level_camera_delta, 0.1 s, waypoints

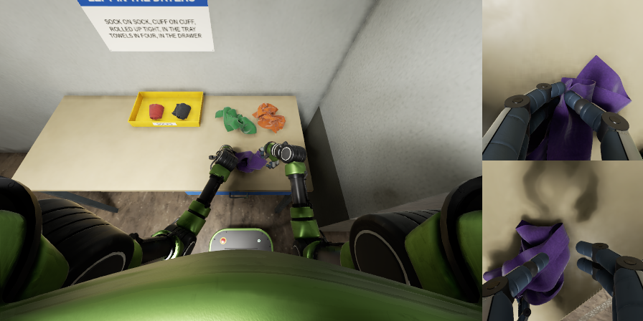R 128 792 404, -11 99 13, 63 17 -76, 34, tips 0 -26 145, 12 25 147, -12 25 147. L -72 852 422, -2 99 14, -12 -14 98, 0, tips 0 10 147, 12 -5 148, -12 -8 148. Base. Head 0 63. Camera 1693, 0 89 45, 100 0 0

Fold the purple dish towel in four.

R500499500499500500499t500499501i500500500m500499500 L499488499499500500500t500472485i500521489m500524488 B500500500 E500500
